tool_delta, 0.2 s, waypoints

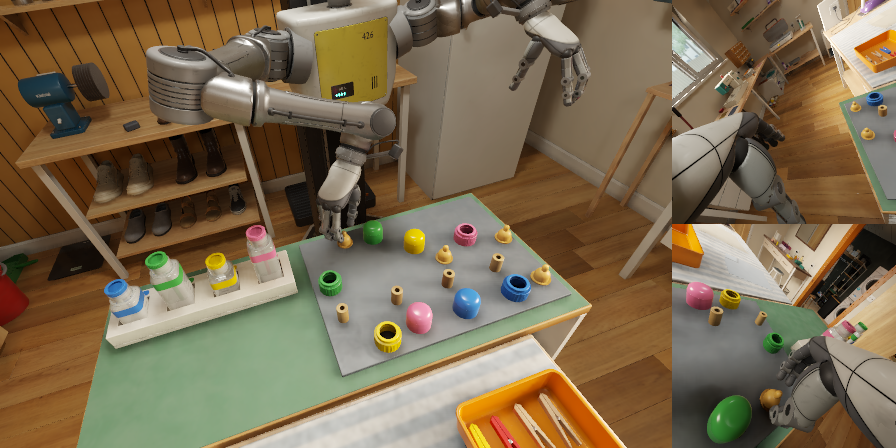R -30 515 561, 0 100 0, -60 0 -80, 37, tips 14 24 134, 26 77 135, 7 77 135, -11 43 71. L 414 317 739, 0 100 0, -67 0 74, 104, tips 9 10 133, 25 -112 135, 7 -113 135, -11 -113 131. Base. Camera 1413, -6 66 74, 100 9 0

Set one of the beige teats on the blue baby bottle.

R500500521500500500482t502510500i500490500m500490500r500500500 L500500500 B500500500
